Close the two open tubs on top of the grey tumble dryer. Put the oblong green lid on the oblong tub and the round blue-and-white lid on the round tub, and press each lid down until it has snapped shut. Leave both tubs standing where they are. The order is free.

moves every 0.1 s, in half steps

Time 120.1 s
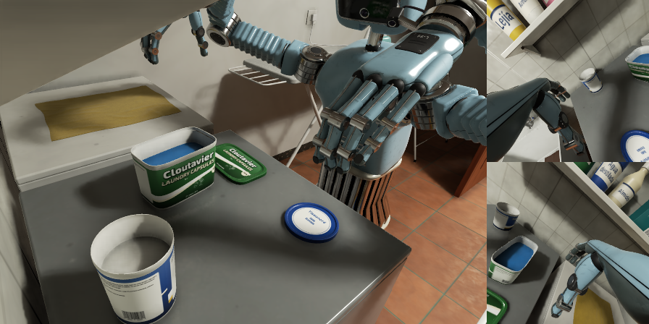C533 R467546437500600500421500439108t516523626i525655627m507655627r489656622l472656603e489545521 L543551342500600500580500561108t516477626i525345627m506345627r489344622l472344603e630551344

hold
Lt500501500i500499500
Lt500504499i500495497m500497498r500498499
Lt500508497i500490493m500492495r500494497l500497497
Lt500511494i500487492m500488493r500489494l500493493
Lt500510494i500490494m500488493r500488492l500491490
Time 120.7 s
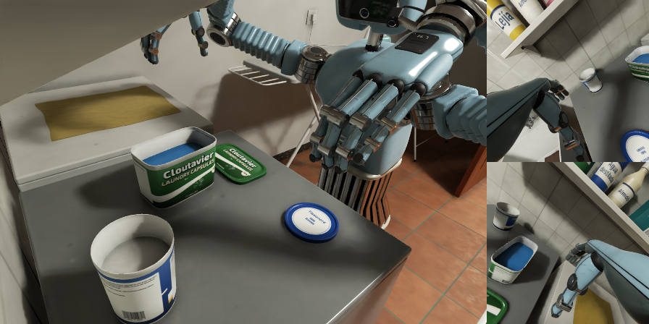C533 R467546437500600500421500439108t516523626i525655627m507655627r489656622l472656603e489545522 L543551342500600500580500561108t516486623i525335621m507337623r489338619l472342601e629551344

Lr500491493l500492491
Lr500495496l499494494
Lm500499499
Ll499497496
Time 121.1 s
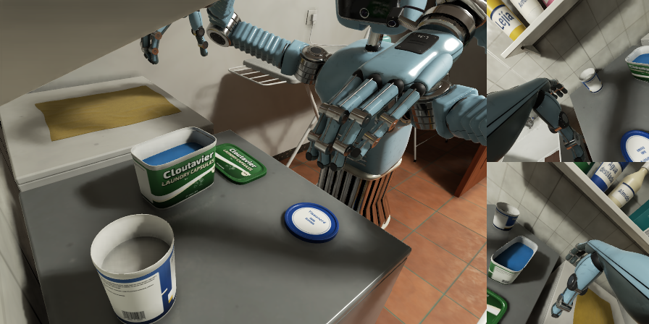C533 R467546437500600500421500439108t516523626i525655627m507655627r489656622l472656603e489545522 L543551342500600500580500561108t516489620i525330618m507330618r489329613l472334592e629551344

Rt500499500i500501500
Rt500496499i500505497m500503498r500502499 Ll500499500
Rt500491497i500510494m500508495r500506497l500503498
Rt500489495i500512492m500512493r500511494l500507493
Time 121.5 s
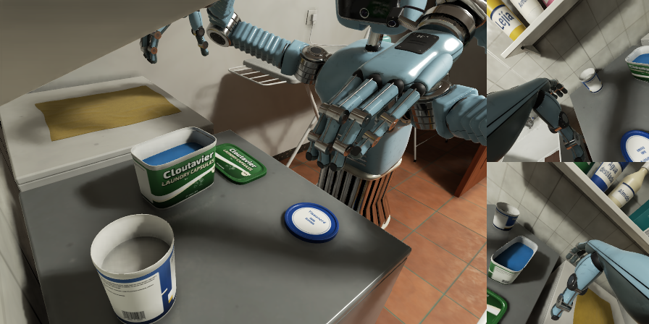C533 R467546437500600500421500439108t516519625i525660624m507658625r489658621l472656603e489545522 L543551342500600500580500561108t516489620i525330618m507330618r489329613l471333591e629551344

Rt500490494i500510494m500512493r500512492l501507493
Ri500505496r500509493l500506493
Ri500502498r500505496l499506493
Rt500498498m500501499
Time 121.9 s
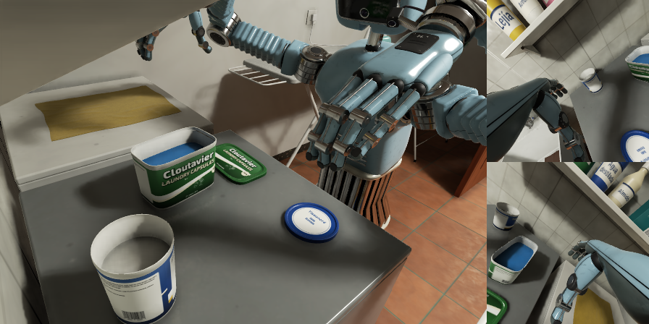C533 R467546437500600500421500439108t516510620i525670618m507670619r488670613l473662596e489545522 L543551342500600500580500561108t516489620i525330618m507330618r489329613l472334592e630551344

hold
Rl500502498 Lt500494503i500506503m500505503r500505504l500504505
L500504504500504500500t500494504i500506504m500505504r500510507
L501510509500510500500m500505504r500505504l500504505
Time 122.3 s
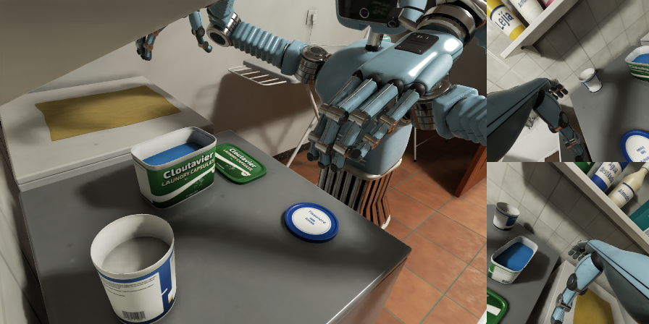C533 R467546437500600500421500439108t516509619i525670618m507670618r488671613l472667591e489545521 L543551343500600500580500560108t516485623i525334621m507333620r489334616l472337596e630551344

L500520515500520500500t500497502i500504503m500505503r500505503l500503503
L498530521500528500500t500499500i500501500m500501500
L499536523500532500500t500497501i500502501m500501500
L499538525500534500500t500499500i500502502m500503502
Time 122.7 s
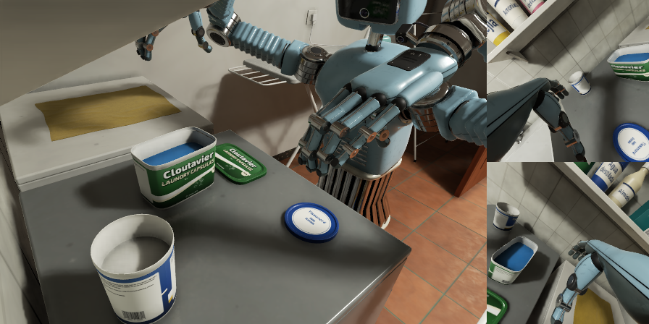C533 R467547437500600500421500439108t516509619i525670618m507670618r488671613l472667591e489545521 L543557347500600500590500543108t516482624i525337623m507336622r489338619l472340599e636555345

R501498503 L498540527500536500500t500499500i500502501m500501501
L498540527502536501500t500496501i500504502m500502501
L498540527502536501500t500501500i500501500m500501501
L499540525500536500500
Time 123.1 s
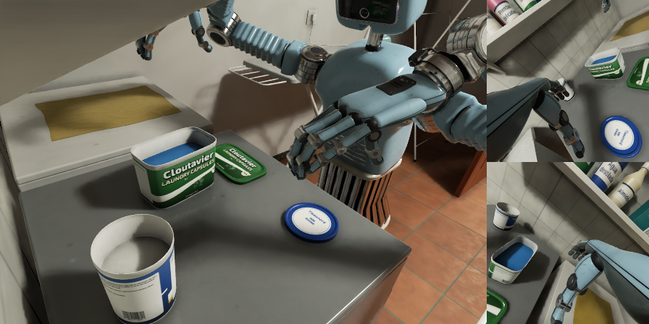C533 R467546437500600500421500439108t516509619i525670618m507670618r488671613l472667591e489545522 L542566353500600500599500517108t516479625i525341625m507339624r489338619l472340599e640563345

L499542525500536500500i500499500
L499542525500536500500
L499542523501536498500
L499542523501538498500
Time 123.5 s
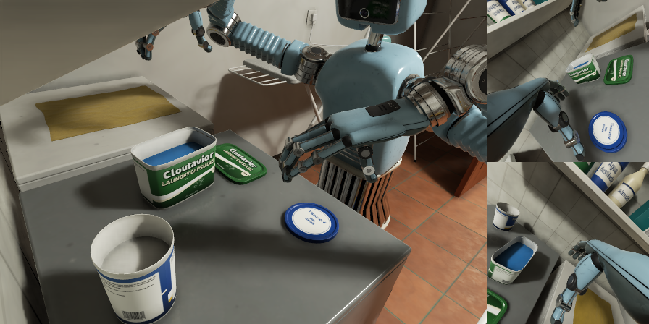C533 R467546437500600500421500439108t516509619i525670618m507670618r488671613l472667591e489545522 L542574357500600499600500492108t516482625i525340625m507339625r489338619l472340599e639573345

L499542523500538500500
L498544521500536500500
L499544519501536498500
L499544519501536498500
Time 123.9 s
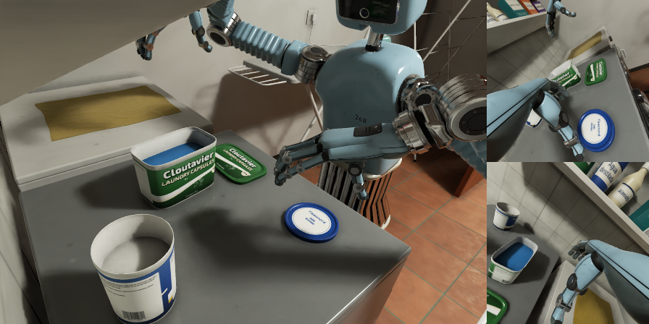C533 R467546437500600500421500439108t516509619i525670618m507670618r488671613l472667591e489544522 L541585363500600500592500461108t516482625i525340625m507339625r489338619l472340599e635582345

L499542514500534500500
L500540511500530500500
L500532506500522500500
L501520503500514500500
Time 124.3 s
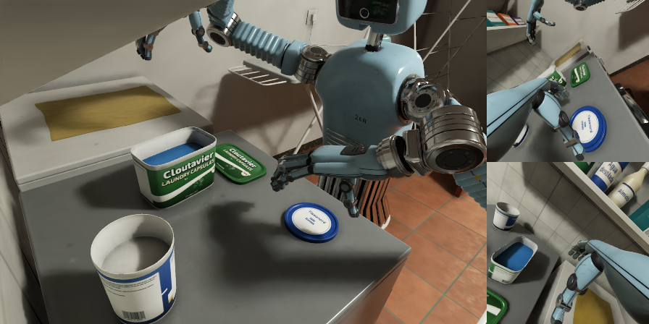C533 R467546437500600500421500439108t516509619i525670618m507670618r488671613l472667591e489545522 L541594365500600500581500441108t516482625i525340625m507339625r489338619l472340599e631589346

L500510500
L500504500500502500500
hold
hold
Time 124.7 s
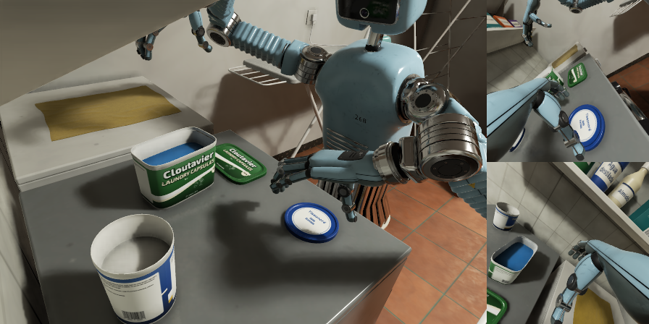C533 R467546437500600500421500439108t516509619i525670618m507670618r488671613l472667591e489544522 L541595365500600500579500439108t516482625i525340625m507339625r489338619l472340599e630590346

hold
L502506501
L502514501
L501530503
L503542503
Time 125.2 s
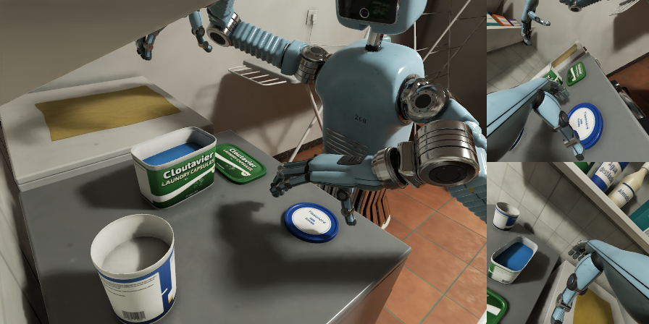C533 R467546437500600500421500439108t516509619i525670618m507670618r488671613l472667591e489544522 L541599365500600500579500439108t516482625i525340625m507339625r489338619l472340599e631592347

L504546501
L502544501
L500534500
L500522500499500497500
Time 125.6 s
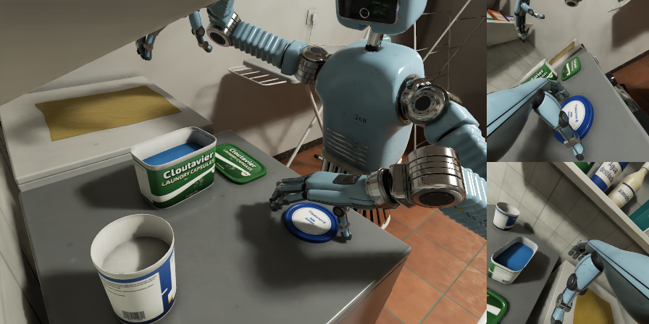C533 R467546437500600500421500439108t516509619i525670618m507670618r488671613l472667591e489545522 L542608365500600500579500439108t516482625i525340625m507339625r489338619l472340599e634597349

L502510501
L502508501
Lm500501501
hold
Lt500497501i500506502m500506503r500506503l500505505
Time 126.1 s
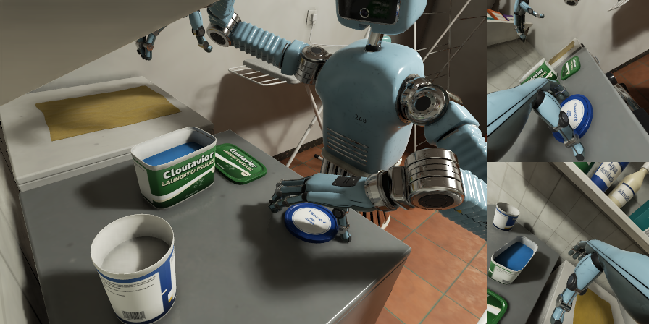C533 R467546437500600500421500439108t516509619i525670618m507670618r488671613l472667591e489545522 L542608365499600500579501439108t516483624i525340625m506339624r489339619l472341599e634597349

L502500501t500489502i500511503m500512504r500512503
R501500498 L502496501t500494502i500501500m500500501r500505502l500503503
L502496501t500498501i500499500m500500501r500502501l500502501
Lt500501501i500498501m500499501r500501500l500502501
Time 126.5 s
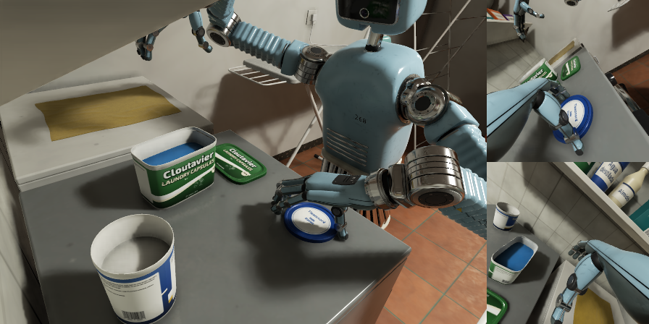C533 R467546437500600500421500439108t516509619i525670618m507670618r488671613l472667591e489545521 L542608365500600500579500439108t516477626i525344626m506342626r489346622l472346604e633596349

L500498500
L500498500500500500500m500502500
Li500501500m500501500
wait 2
L500498500t500500499i500504500m500504501r500501500l500501501
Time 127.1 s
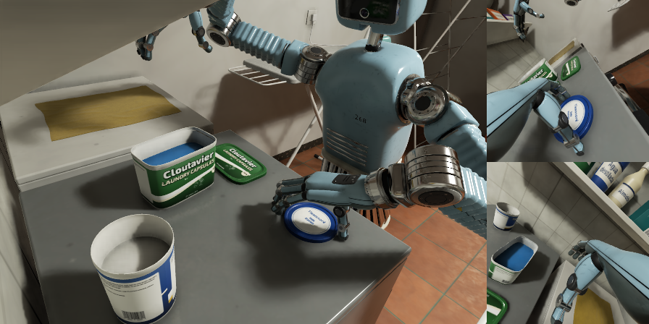C533 R467546437500600500421500439108t516509619i525670618m507670618r488671613l472667591e489545521 L542607365500600500579500439108t516477627i525345627m506343626r489349622l472347605e633596349

Lt500499499i500505500m500505501
L502498501t500498500r500501500
Lt500495500m500504500
Lt500498500i500501500m500501500
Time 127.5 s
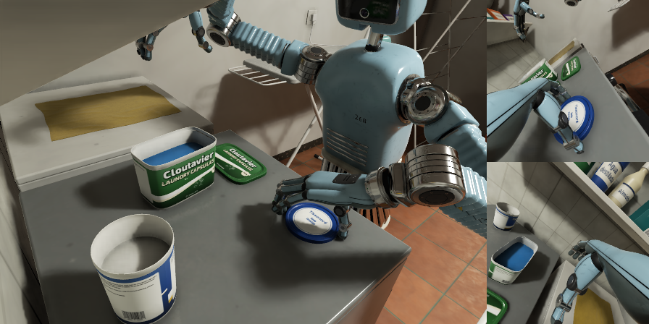C533 R467546437500600500421500439108t516509619i525670618m507670618r488671613l472667591e489545521 L542607365500600500579500439108t516475627i525350627m506349627r489350622l472348606e633596349

Lr500505500l500503501
Lt500499501i500504501m500501501r500506500l500505501
hold
hold
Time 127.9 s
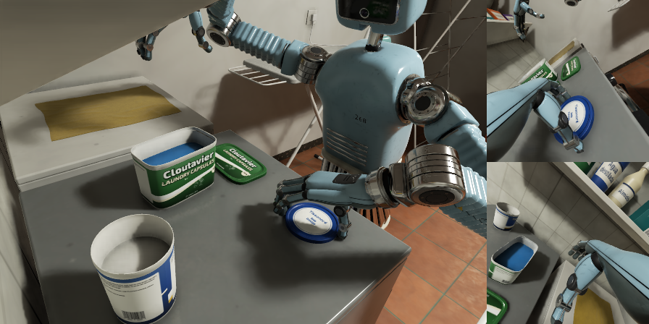C533 R467546437500600500421500439108t516509619i525670618m507670618r488671613l472667591e489545521 L542607365500600500579500439108t516474627i525351627m506349628r489355622l472353607e633596349

Lt500497500i500502500m500501500
hold
L500498500
L500494500
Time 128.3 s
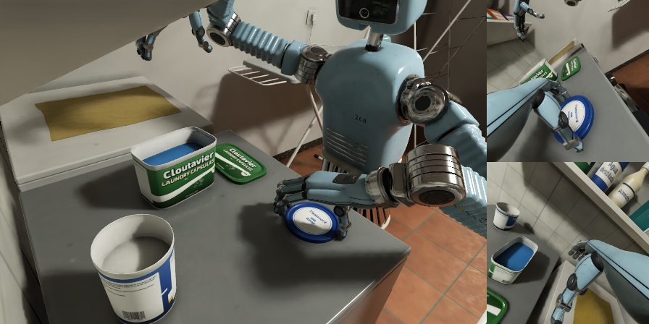C533 R467546437500600500421500439108t516509619i525670618m507670618r488671613l472667591e489545521 L542607365500600500579500439107t516473627i525351627m506349628r489355622l472353607e633596349

L500490500
L500482500
L499474502
L499472502
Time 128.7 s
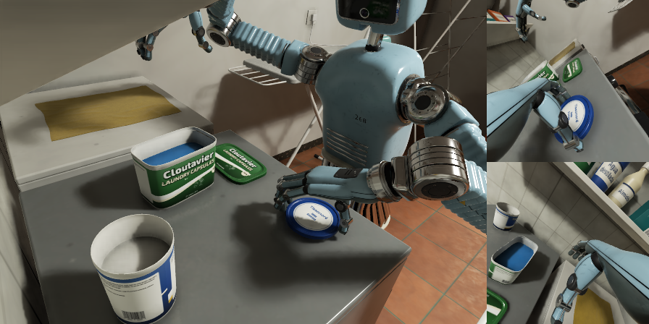C533 R467546437500600500421500439108t516509619i525670618m507670618r488671613l472667591e489545521 L542603365500600500579500439107t516473627i525351627m506349628r489355622l472353607e632594348

L502476501
L502486501
L500494500
hold
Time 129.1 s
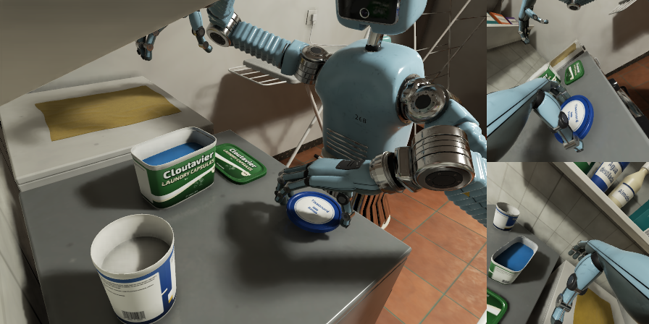C533 R467546437500600500421500439108t516509619i525670618m507670618r488671613l472667591e489545521 L542600366500600500579500439107t516473627i525351627m506349628r489355622l472353607e631592347

hold
hold
L493488495500496500500
L483474489500490500500
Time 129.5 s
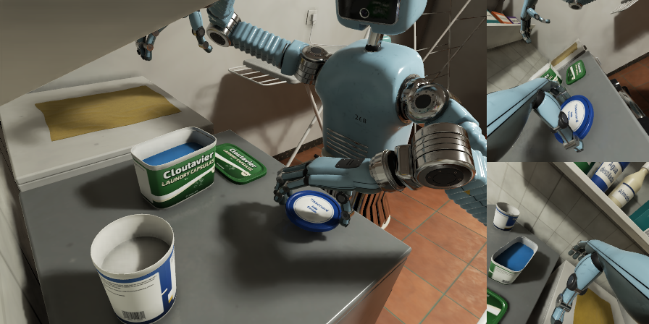C533 R467546437500600500421500439108t516509619i525670618m507670618r488671613l472667591e489545521 L540598365500600500580500441107t516473627i525351627m506349628r489355622l472353607e631592347

L465456480500482500500
L451442472497474501500
L439434465497468501500
L434432461499464502500
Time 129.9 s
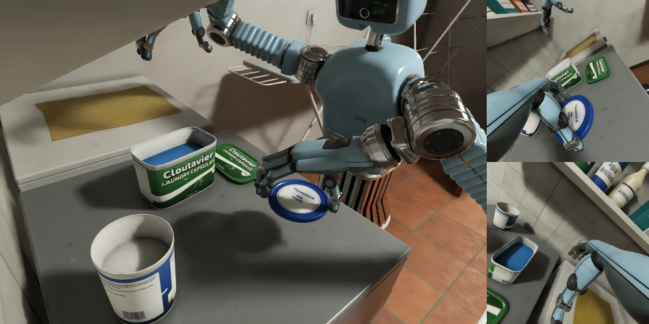C533 R467546437500600500421500439108t516509619i525670618m507670618r488671613l472667591e489545521 L529586358501600499591499458107t516473627i525351627m506349628r489355622l472353607e623584344

L429438457499462502500
L429448457497462501500
L428456459497462501500
L428464459497462503500
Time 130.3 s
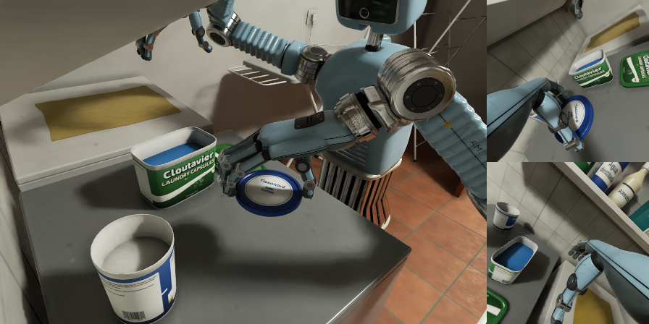C533 R467546437500600500421500439108t516509619i525670618m507670618r488671613l472667591e489545521 L513575349502600499599498485107t516473627i525351627m506349628r489355622l472353607e610574342

L426470458497462503500
L426476458497462503500
L428480459497462503500
L429484457497462503500
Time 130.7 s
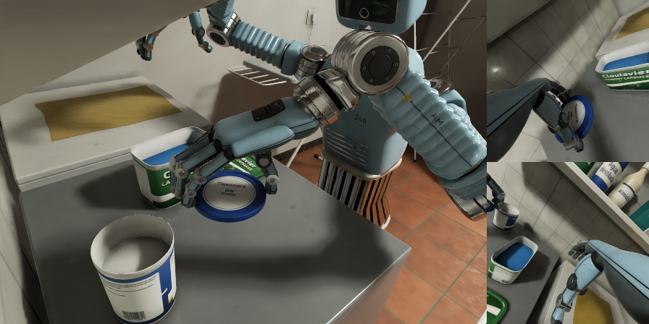C533 R467546437500600500421500439108t516509619i525670618m507670618r488671613l472667591e489545521 L498570339502600498599498514107t516473627i525351627m506349628r489355622l472353607e596568344

L429490457497462501500
L428494459497462501500
L426498458497462503500
L426500458495462502500
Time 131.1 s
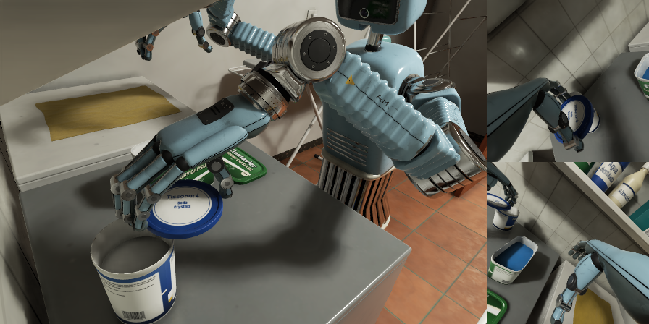C533 R467546437500600500421500439108t516509619i525670618m507670618r488671613l472667591e489545521 L482569330503600499591498541107t516473627i525351627m506349628r489355622l472353607e581562350

L432502460495464502500
L439504465497468503500
L455504473497476501500
L472502485497486501500
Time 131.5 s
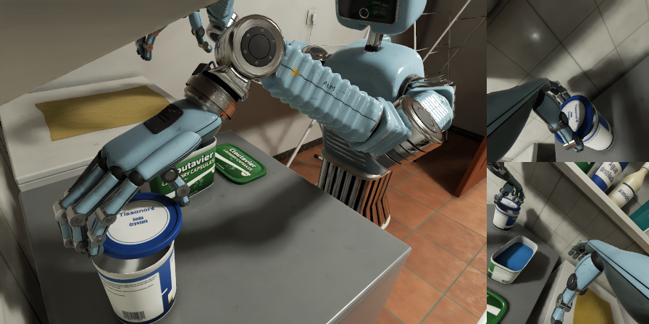C533 R467547437500600500420500439108t516509619i525670618m507670618r488671613l472667591e489545521 L470570323504600499581498559107t516473627i525351627m506349628r489355622l472353607e567556359

L486500492497494503500
R502498501 L495500496497498501500
hold
hold
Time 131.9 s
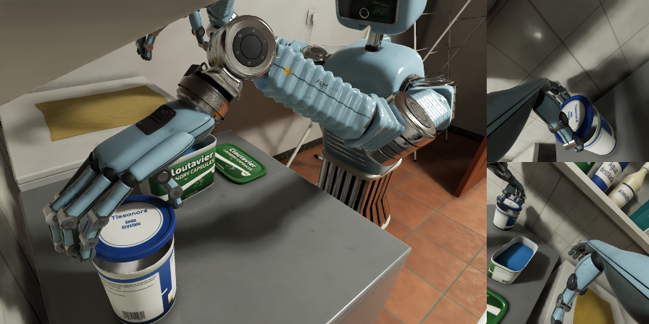C533 R467546437500600500421500439108t516509619i525670618m507670618r488671613l472667591e489545521 L469570322503600498580499561107t516473627i525351627m506349628r489355622l472353607e565555361

hold
L502500501
hold
hold
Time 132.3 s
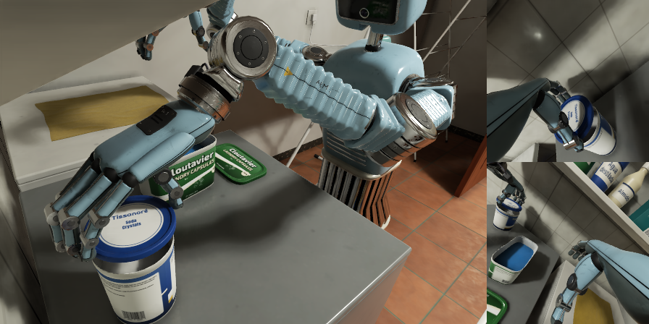C533 R467546437500600500421500439108t516509619i525670618m507670618r488671613l472667591e489545521 L469570322503600497580499561107t516473627i525351627m506349628r489355622l472353607e565555361

L496512505493500497500
L492526510488498493500
R500500500 L492528510490498494500
L496518505
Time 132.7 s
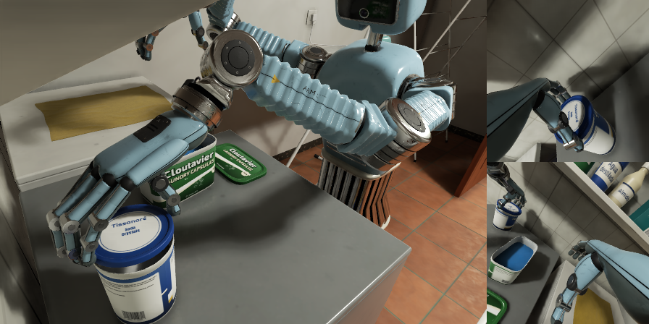C533 R467546437500600500421500439108t516509619i525670618m507670618r488671613l472667591e489545521 L468575324507599491579500561107t516473627i525351627m506349628r489355622l472353607e564557362

L503510499
L503506497
L504500495
L504498495
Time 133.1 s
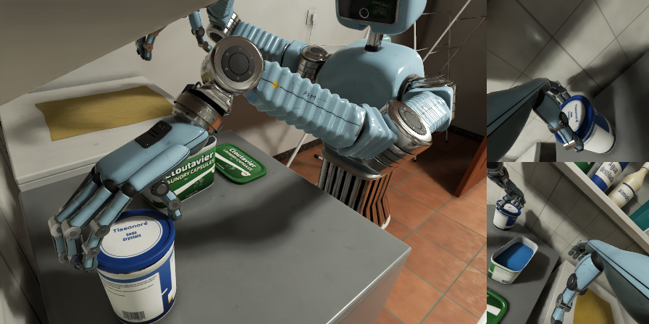C533 R467546437500600500421500439108t516509619i525670618m507670618r488671613l472667591e489545521 L468576323507599491579500561107t516473627i525351627m506349628r489355622l472353607e565559361

L507500494
L506502496502502501500
L503502497505502504500
L503502497509500506500
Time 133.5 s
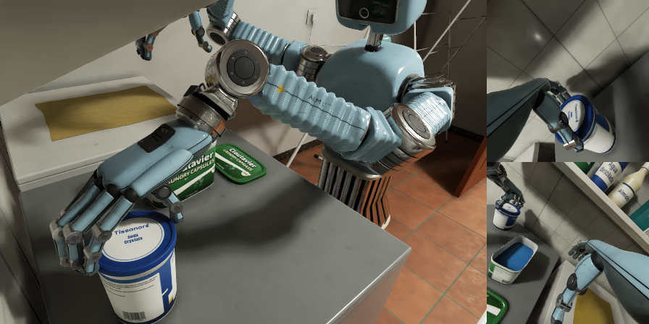C533 R467546437500600500421500439108t516509619i525670618m507670618r488671613l472667591e489545521 L469576322505600493580500561107t516473627i525351627m506349628r489355622l472353607e566559360

L503504497509498506500
L503506497507500505500
L503502499503500503500
hold
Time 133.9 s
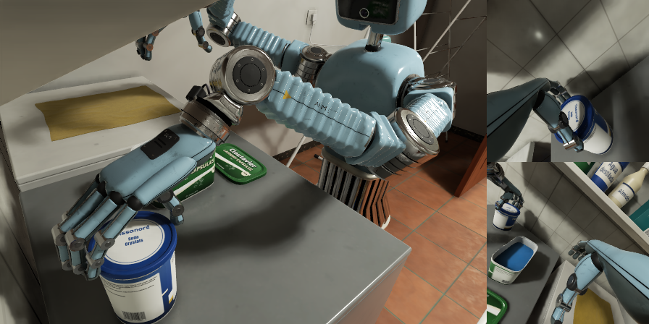C533 R467546437500600500421500439108t516509619i525670618m507670618r488671613l472667591e489545521 L469577322502600497579500561107t516473627i525351627m506349628r489355622l472353607e567561359

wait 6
L503500499
hold
hold
hold
Lt500499500i500502501
Lt501500500i500500501m500500501
Lt500502500i500498500m500498500r500498500l500498500
Lt500505500i500496500m500495500r500495500l500495500
Lt499507499i500491498m500493498r500490499l500493497
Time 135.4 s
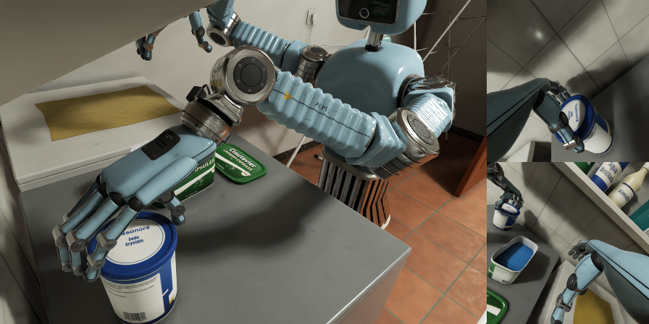C533 R467546437500600500421500439108t516509619i525670618m507670618r488671613l472667591e489545521 L469577322502600497579500561108t517474626i525349627m506348628r489354622l472351606e567561359

Lm500495498r500490499l500494495
Li500496499r500491499l500495496
Ll500496496
Ll500496496
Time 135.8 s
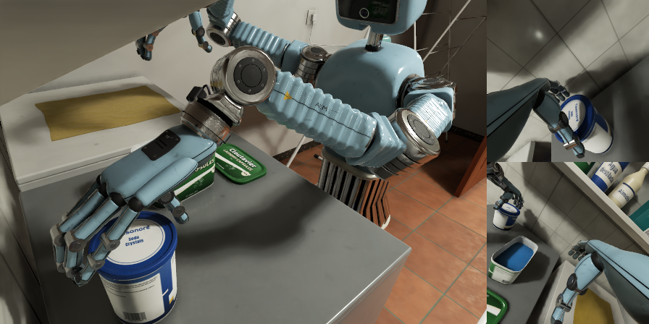C533 R467546437500600500421500439108t516509619i525670618m507670618r488671613l472667591e489545521 L469577322502600497579500561108t516480626i525341625m506342626r489342621l472344602e567561359

hold
L501496503
hold
L500488500
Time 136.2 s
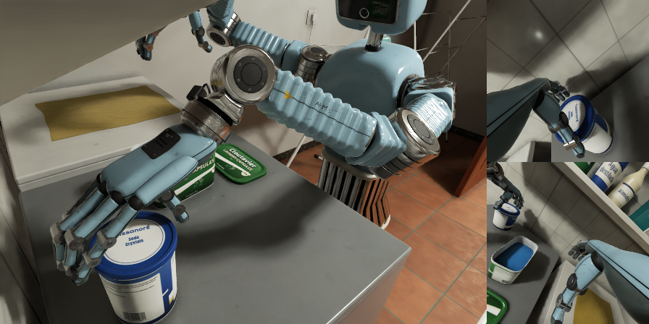C533 R467546437500600500421500439108t516509619i525670618m507670618r488671613l472667591e489545521 L469577322502600497579500561108t516480626i525341626m506342626r489341621l472342601e567561359

L500480500
L504478501502500501500t500491502i499512502m500512502r500512501l500507506
L507484503505500504500t500490503l500508505
L507492503505500504500t500489500i500512501m500512501r500513501l500509504
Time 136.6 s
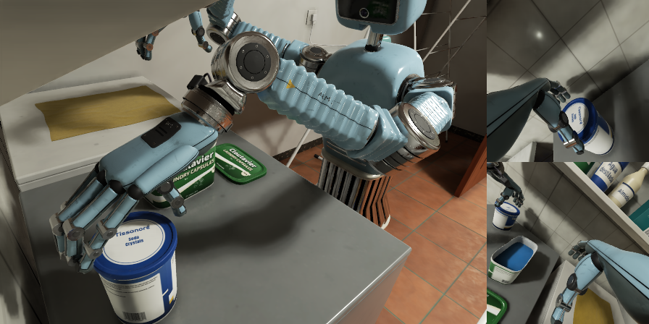C533 R467546437500600500421500439108t516509619i525670618m507670618r488671613l472667591e489545521 L470573322502600498579500561108t516475627i525348627m506348627r489348622l472346604e567559359

Li500512500m500512500r500512500l500512501
Lt500494499i500510500m500504500r500505500l500505500
Lt500492500i500505500m500505500r500505500l500504499
L502500501t500496503m500501500l500502499
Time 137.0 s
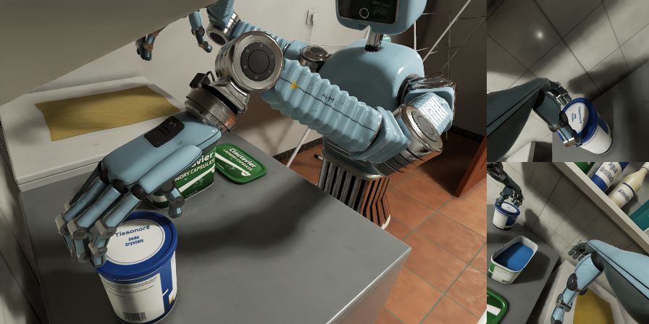C533 R467546437500600500421500439108t516509619i525670618m507670618r488671613l472667591e489545521 L470573322500600500579500561087t516465629i525362627m506360628r489360622l473357606e568559359

Lt500496501i500503501m500503500
L502502501t500500498i500501500m500502500l500501500
L500502500
L500504500
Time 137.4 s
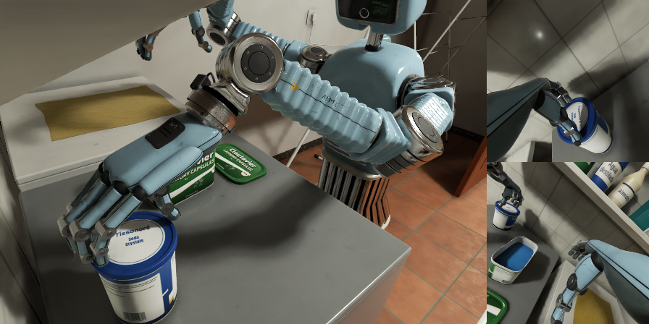C533 R467546437500600500421500439108t516509619i525670618m507670618r488671613l472667591e489545521 L470573322500600500579500561084t516463628i525364628m506363627r489362622l473360606e568559358

L500506500t500499499
L502512501t500498500
L502518501i500502500m500501500
L502526501t500493501i500505501m500503500
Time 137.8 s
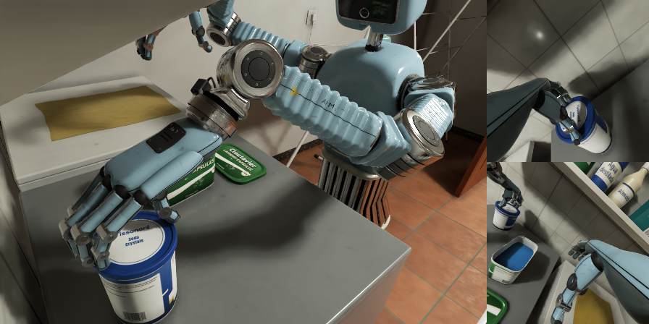C533 R467546437500600500421500439108t516509619i525670618m507670618r488671613l472667591e489544521 L470575322499600499579501561083t516462627i525363627m506363627r489362622l473360606e568561358

L500534500t500493501i500506501m500504500
L501538498
L501540498i500505501m500502501
L501542496t501496501i500504501
Lt501497501i500503501m500500501
